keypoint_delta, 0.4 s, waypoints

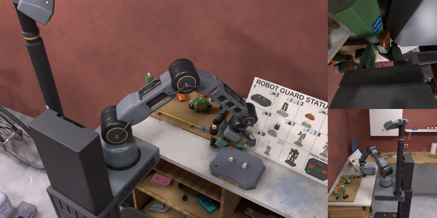R 205 1081 1071, -47 87 13, -29 -2 -96, 43. Base. Camera 1121, -2 64 77, 100 4 0

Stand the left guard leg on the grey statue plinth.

R500500499494500482506501522 B500500500
